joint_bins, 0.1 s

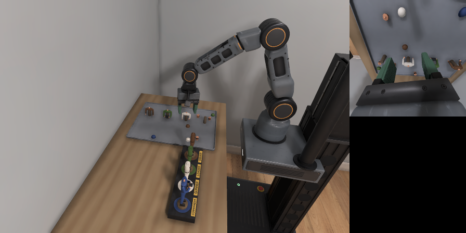R joints -5 15 113 0 52 -102, 463 38 119, 0 0 -100, 95 30 1, 61. Torso joints 475. Base. Camera 361 884 683, 15 -80 -58, -98 -21 3

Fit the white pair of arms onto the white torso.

137 133 127 128 124 136 166 128 128 128 128
